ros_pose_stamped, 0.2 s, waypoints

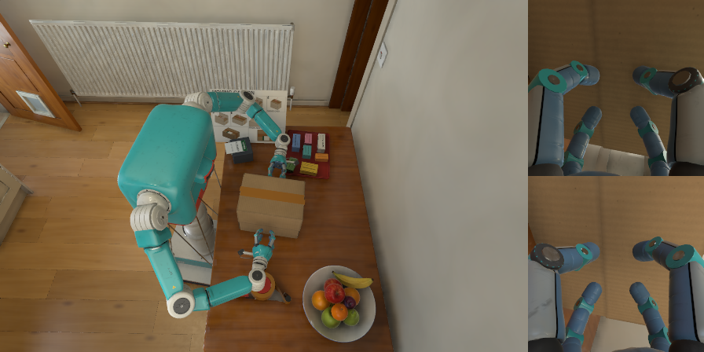R 411 -137 874, 0 98 -21, 70 15 70, 43, tips 0 -28 123, 28 0 123, 0 28 123, -29 0 123. L 410 154 876, 0 -98 -20, 71 -14 69, 44, tips 0 28 123, 28 0 123, 0 -29 123, -29 0 124. Base. Camera 482 -664 2129, -9 55 -83, 98 17 1
right_pose: {position: {x: 0.4111, y: -0.1371, z: 0.8741}, orientation: {x: -0.295, y: -0.718, z: -0.583, w: 0.238}}
right_gripper: {position: 0.0429}
right_thumb: {thumb_x: 0.0000, thumb_y: -0.0281, thumb_z: 0.1231}
right_index: {index_x: 0.0284, index_y: 0.0000, index_z: 0.1230}
right_middle: {middle_x: 0.0000, middle_y: 0.0282, middle_z: 0.1228}
right_ring: {ring_x: -0.0288, ring_y: 0.0000, ring_z: 0.1232}
left_pose: {position: {x: 0.4104, y: 0.1539, z: 0.8758}, orientation: {x: 0.714, y: 0.298, z: -0.247, w: 0.583}}
left_gripper: {position: 0.0441}
left_thumb: {thumb_x: 0.0000, thumb_y: 0.0285, thumb_z: 0.1231}
left_index: {index_x: 0.0283, index_y: 0.0000, index_z: 0.1233}
left_middle: {middle_x: 0.0000, middle_y: -0.0290, middle_z: 0.1233}
left_ring: {ring_x: -0.0290, ring_y: 0.0000, ring_z: 0.1236}
base: {forward: 0.0000, left: 0.0000, turn_left: 0.000}

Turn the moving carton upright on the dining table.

right_pose: {position: {x: 0.4112, y: -0.1185, z: 0.8743}, orientation: {x: -0.295, y: -0.718, z: -0.583, w: 0.239}}
right_gripper: {position: 0.0430}
right_thumb: {thumb_x: 0.0000, thumb_y: -0.0278, thumb_z: 0.1224}
right_index: {index_x: 0.0289, index_y: 0.0000, index_z: 0.1228}
right_middle: {middle_x: 0.0000, middle_y: 0.0285, middle_z: 0.1229}
right_ring: {ring_x: -0.0289, ring_y: 0.0000, ring_z: 0.1228}
left_pose: {position: {x: 0.4103, y: 0.1353, z: 0.8767}, orientation: {x: 0.714, y: 0.298, z: -0.247, w: 0.584}}
left_gripper: {position: 0.0439}
left_thumb: {thumb_x: 0.0000, thumb_y: 0.0284, thumb_z: 0.1231}
left_index: {index_x: 0.0286, index_y: 0.0000, index_z: 0.1234}
left_middle: {middle_x: 0.0000, middle_y: -0.0296, middle_z: 0.1239}
left_ring: {ring_x: -0.0297, ring_y: 0.0000, ring_z: 0.1232}
